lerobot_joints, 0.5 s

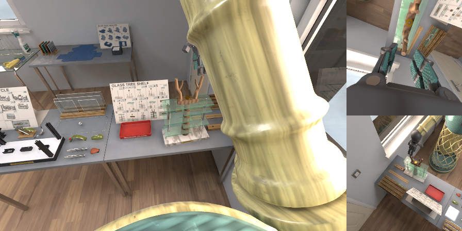R joints 144 -11 -30 100 21 -49 67, 733 -430 512, 1 -18 -98, 98 -17 4, 44. Torso joints 810. Base. Head -23 45. Camera 125 -30 893, 66 -27 -70, -38 -92 0
{"j1.pos": 143.6, "j2.pos": -11.0, "j3.pos": -30.5, "j4.pos": 100.1, "j5.pos": 21.3, "j6.pos": -48.9, "j7.pos": 66.9, "grip.pos": 39, "t1.pos": 810.2, "forward.pos": 0.0, "left.pos": 0.0, "turn_left.pos": 0.0, "pan.pos": -22.6, "tilt.pos": 44.8}

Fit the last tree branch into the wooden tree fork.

{"j1.pos": 144.2, "j2.pos": -5.0, "j3.pos": -34.4, "j4.pos": 95.4, "j5.pos": 18.8, "j6.pos": -50.9, "j7.pos": 63.2, "grip.pos": 89, "t1.pos": 810.1, "forward.pos": 0.0, "left.pos": 0.0, "turn_left.pos": 0.0, "pan.pos": -22.5, "tilt.pos": 44.8}
